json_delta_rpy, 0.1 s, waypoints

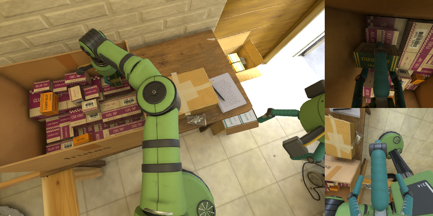R 409 55 422, 0 0 -100, 0 -100 0, 102. L 451 623 173, 8 7 -99, -28 -95 -9, 56. Camera 212 285 785, 32 13 -94, 44 -90 3

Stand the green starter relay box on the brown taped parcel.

{"right": {"position": {"x": 0.0, "y": 0.1, "z": 0.0}}, "left": {"position": {"x": -0.2, "y": 0.0, "z": 3.2}, "rotation": {"roll": 0.1, "pitch": 0.0, "yaw": 0.5}, "grip": 0.54}}
